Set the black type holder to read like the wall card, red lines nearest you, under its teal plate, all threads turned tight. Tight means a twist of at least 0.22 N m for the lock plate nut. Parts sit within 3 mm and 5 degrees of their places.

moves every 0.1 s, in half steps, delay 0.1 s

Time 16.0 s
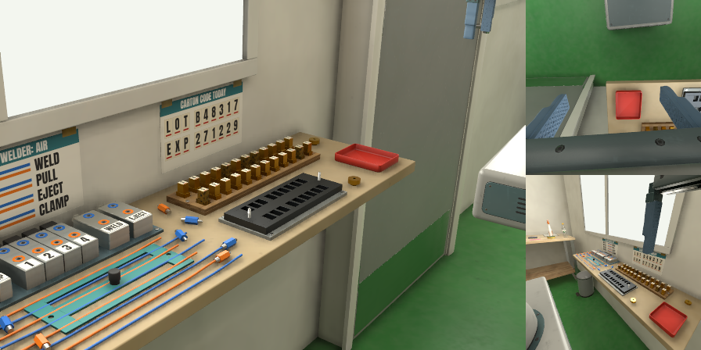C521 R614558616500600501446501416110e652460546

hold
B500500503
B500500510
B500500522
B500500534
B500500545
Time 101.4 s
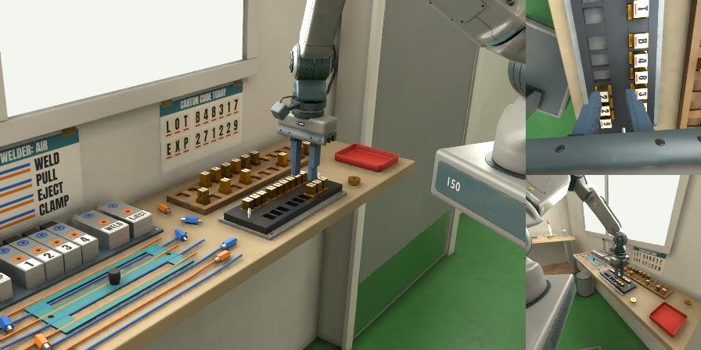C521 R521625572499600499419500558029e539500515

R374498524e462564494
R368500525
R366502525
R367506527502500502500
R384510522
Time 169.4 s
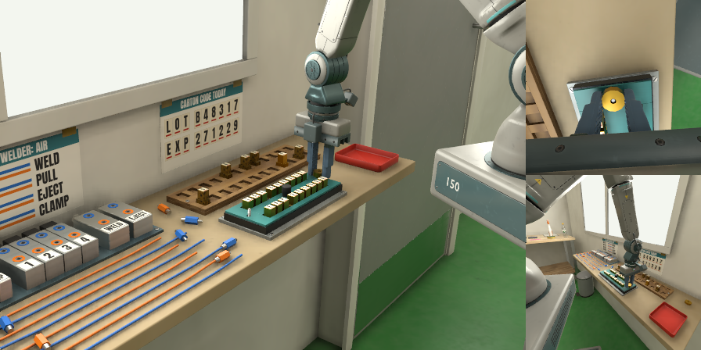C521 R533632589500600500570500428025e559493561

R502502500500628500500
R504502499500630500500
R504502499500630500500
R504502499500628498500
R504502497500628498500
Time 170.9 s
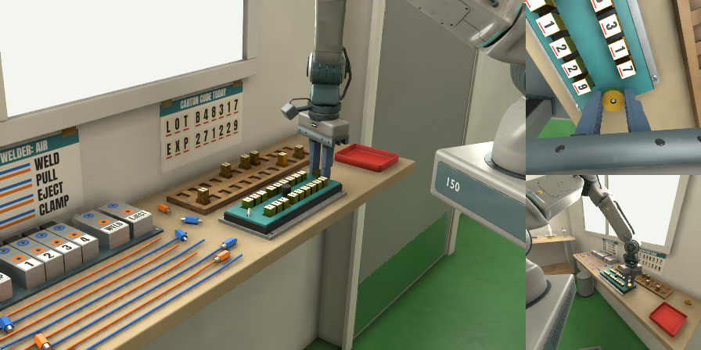C521 R533632589500600500449500586025e537505532

R498500498500628500500e479532468
R498500498500628500500
R498500500500626500500
R498500500500618500500
R498500500500578500500
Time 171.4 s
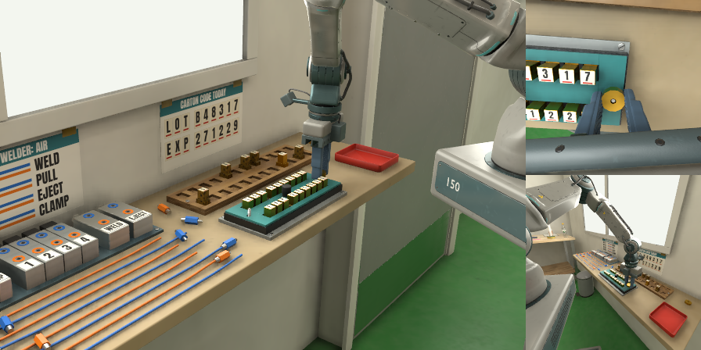C521 R533632589500600500554500584025e532512524

R498500500500532500500
hold
hold
R498500500500498500510
R498500500500498500504
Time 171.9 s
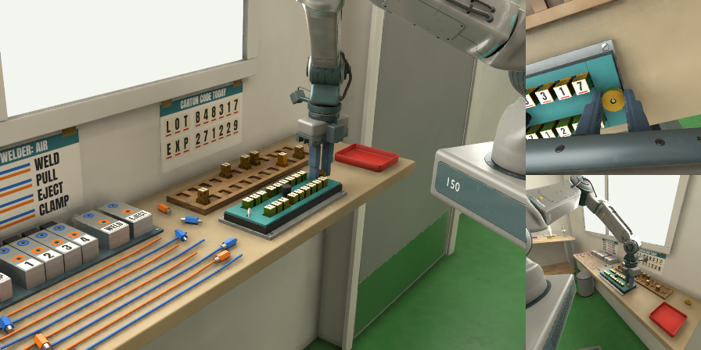C521 R533632589500600500573500568025e531514523

hold
hold
R500496500
R500480500e504492491
R502464500500492500506e510480488
R502470500500452500500e514472499
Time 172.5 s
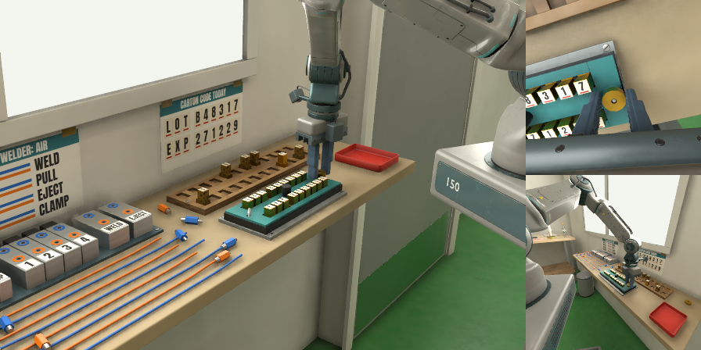C521 R533630589500600500572500569029e531513522

R500488500500406500500e516472517
R500500500500378500500e517472525
R500500500500372500500
R502500500500372500500
R500500500500374500500
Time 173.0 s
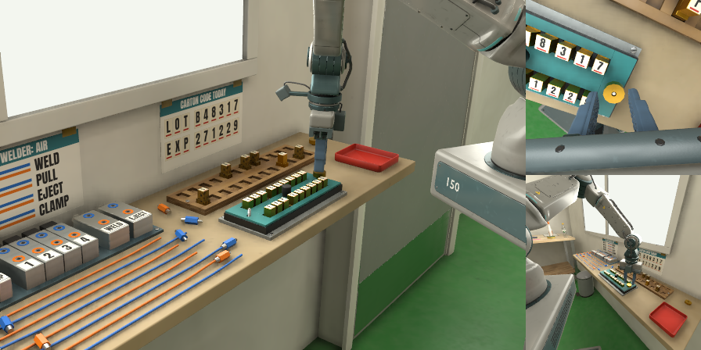C521 R533627589500600500503500600035e536506525

R500500500500374500500
R500500500500374500500
R500498500500374500500e523476534
R500498500500372500500
R502500500500372500500
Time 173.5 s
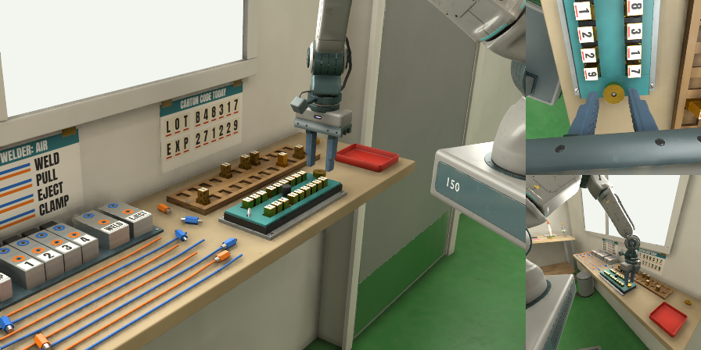C521 R533627589500600500412500547035e542498534

R502500500500374500500
R500500500500374500500
R500500500500374498500
R500500500500374498500
R500500500500374500500
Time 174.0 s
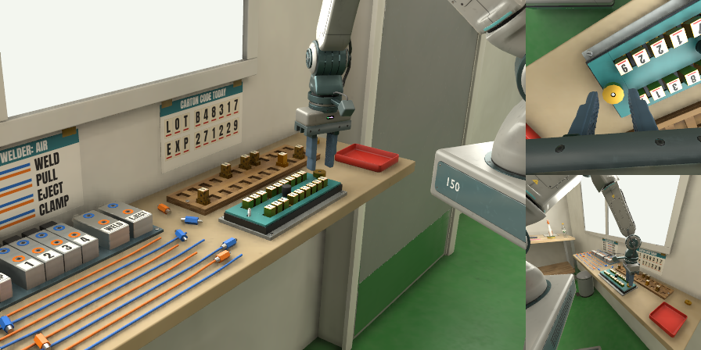C521 R533627589500600501420500440035e550493544

R500500500498374500500
R502500500500374500500
R500500500500374500500e527492533
R500498500500374500500
R500498500500374500500
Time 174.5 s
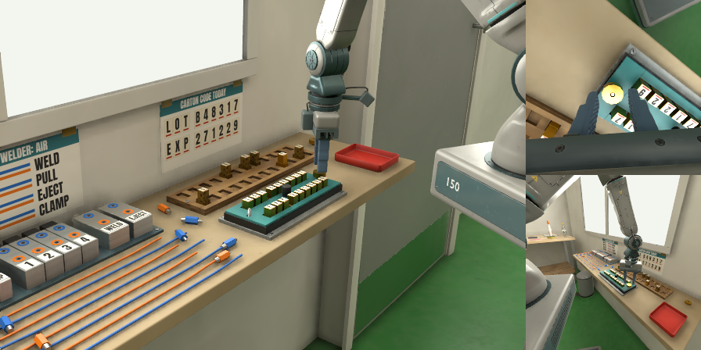C521 R533627589500600501519501402035e557490554

R500500500500374500500
R500502500500374500500
R500500500500374500500
R502500500500374500500e527502533
R502500500500374498500
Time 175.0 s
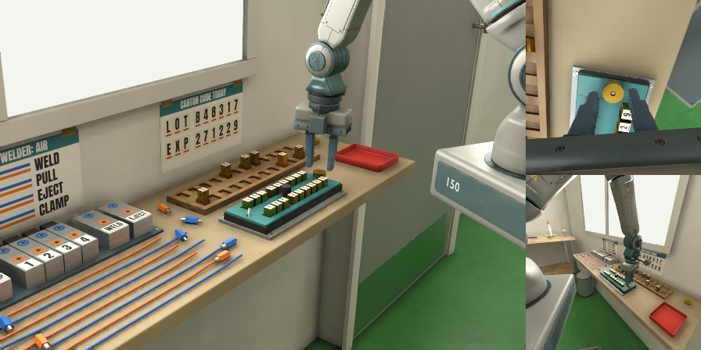C521 R533627589500600501597501475035e565489564

R500500500500374498500
R500500500498382500500
R500500500498424500500
R500500500500470500500
hold
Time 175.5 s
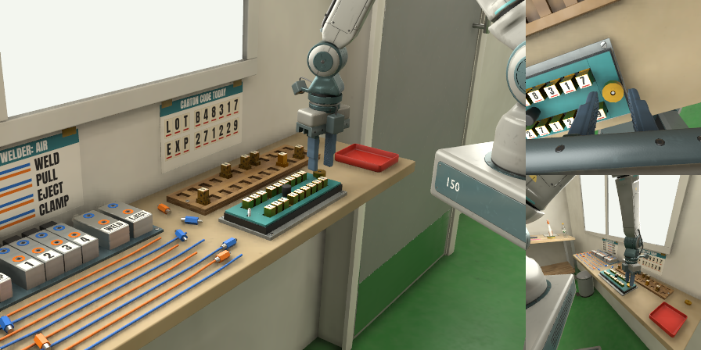C521 R533627589500600500574500567035e572490572

hold
R502516500
R500532500
R500532500
R500516502500500500465
